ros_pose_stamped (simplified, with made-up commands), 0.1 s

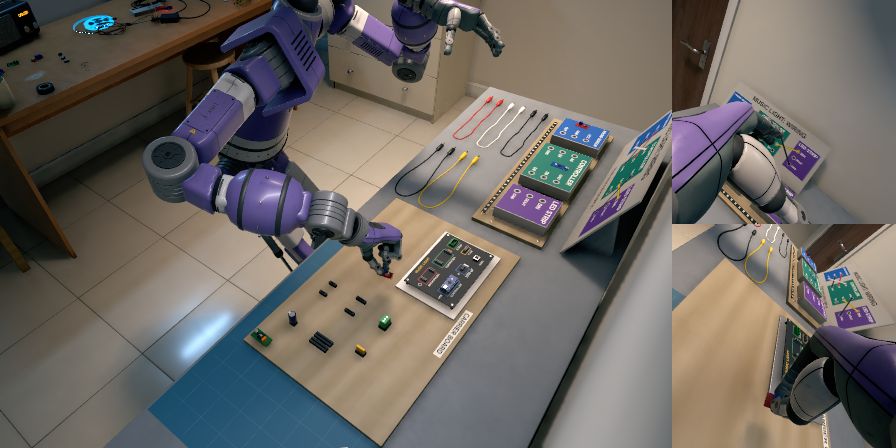R 367 -418 70, 22 -13 -97, 63 78 4, 0, tips 15 35 124, 17 51 125, 7 45 63, -10 43 56. L 475 2 364, 34 -81 -48, -92 -38 0, 96, tips 15 12 123, 21 -106 124, 4 -106 125, -13 -107 122. Base. Camera 477 -1101 864, -21 69 -70, 96 26 -4
right_pose: {position: {x: 0.3669, y: -0.4176, z: 0.0703}, orientation: {x: 0.332, y: 0.935, z: -0.024, w: 0.126}}
right_gripper: {position: 0.0000}
right_thumb: {thumb_x: 0.0150, thumb_y: 0.0351, thumb_z: 0.1241}
right_index: {index_x: 0.0168, index_y: 0.0506, index_z: 0.1250}
right_middle: {middle_x: 0.0067, middle_y: 0.0451, middle_z: 0.0629}
right_ring: {ring_x: -0.0101, ring_y: 0.0430, ring_z: 0.0559}
left_pose: {position: {x: 0.4751, y: 0.0024, z: 0.3635}, orientation: {x: 0.716, y: -0.476, z: 0.423, w: 0.284}}
left_gripper: {position: 0.0960}
left_thumb: {thumb_x: 0.0150, thumb_y: 0.0120, thumb_z: 0.1231}
left_index: {index_x: 0.0211, index_y: -0.1056, index_z: 0.1242}
left_middle: {middle_x: 0.0040, middle_y: -0.1062, middle_z: 0.1253}
left_ring: {ring_x: -0.0126, ring_y: -0.1069, ring_z: 0.1215}
base: {forward: 0.0000, left: 0.0000, turn_left: 0.000}

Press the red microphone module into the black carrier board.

right_pose: {position: {x: 0.3818, y: -0.4128, z: 0.0713}, orientation: {x: 0.433, y: 0.892, z: 0.009, w: 0.130}}
right_thumb: {thumb_x: 0.0168, thumb_y: 0.0461, thumb_z: 0.1208}
right_index: {index_x: 0.0185, index_y: 0.0408, index_z: 0.1211}
right_middle: {middle_x: 0.0067, middle_y: 0.0452, middle_z: 0.0629}
right_ring: {ring_x: -0.0100, ring_y: 0.0421, ring_z: 0.0565}
left_pose: {position: {x: 0.4751, y: 0.0024, z: 0.3640}, orientation: {x: 0.716, y: -0.476, z: 0.424, w: 0.284}}
